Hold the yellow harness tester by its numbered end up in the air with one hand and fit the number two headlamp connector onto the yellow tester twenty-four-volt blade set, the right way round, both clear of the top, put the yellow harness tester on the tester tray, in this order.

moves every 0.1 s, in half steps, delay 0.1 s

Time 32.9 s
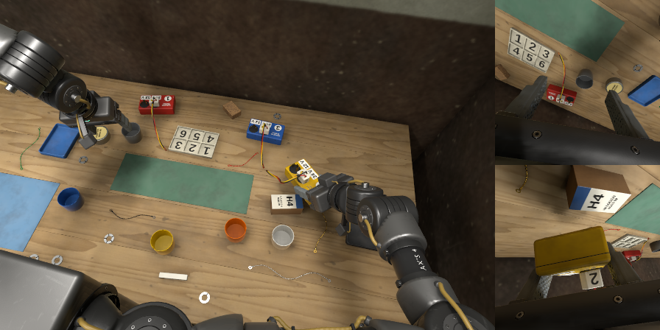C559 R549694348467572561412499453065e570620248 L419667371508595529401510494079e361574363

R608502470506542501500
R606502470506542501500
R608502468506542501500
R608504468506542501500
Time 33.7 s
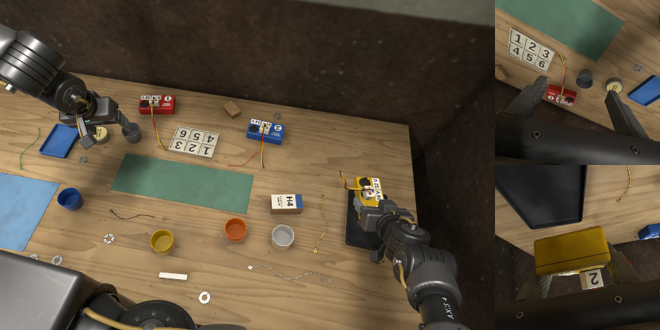C559 R590699337505566575400498507065e569619234 L419667371508595529401510494079e361574363

R522572492502524498500
R505568497502512498500e501528535
R498556500
R498542502
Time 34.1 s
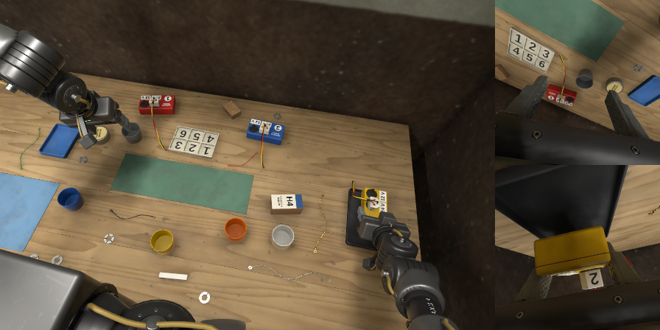C559 R595712336516565574402499521065e569624239 L419667371508595529401510494079e361574363

R496528499
R498512500
hold
hold
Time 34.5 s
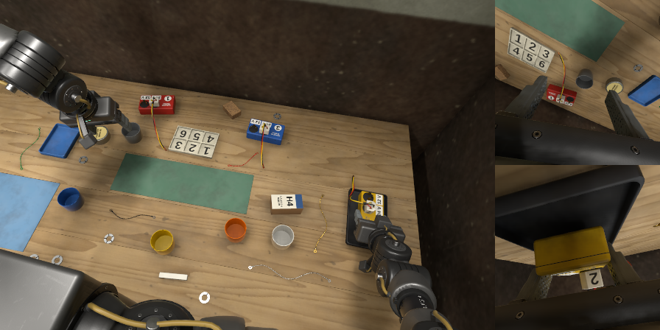C559 R595717336516565574402499521065e569627242 L419667371508595529401510494079e361574363

R498498500
hold
R498504500502500500500
R500510502
R500514502502500498500
R500514502
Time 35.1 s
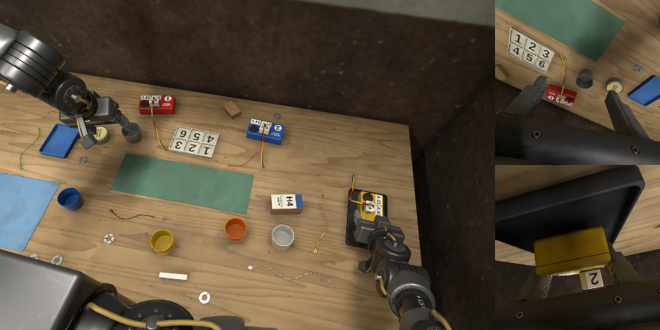C559 R595718336515565575402499521065e569628243 L419667371508595529401510494079e361574363

R498512500502500498500
R498508500502500500510
hold
hold
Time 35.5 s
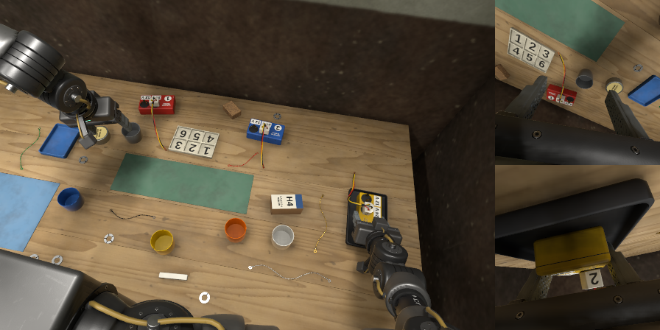C559 R595721337516563576402499521065e569629244 L419667371508595529401510494079e361574363

hold
R500500498
R500486492
R497470483
